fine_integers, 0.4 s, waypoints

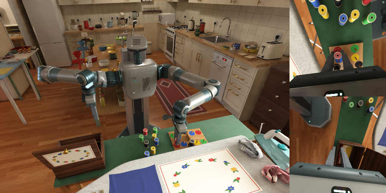R 455 -368 1036, 0 1 -100, 100 1 0, 20. L 620 97 851, 0 0 -100, -99 13 0, 29. Base. Camera 1237 -273 1633, -81 22 -54, 28 96 -3
45453,-36759,103561,-22032,-22323,-171,1973,61954,9662,85098,-20699,23595,25,2863,0,0,0

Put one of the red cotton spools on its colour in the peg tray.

45459,-36749,103563,-22100,-22204,-211,1973,61994,9692,84018,-20775,23525,19,3963,4,47,-2
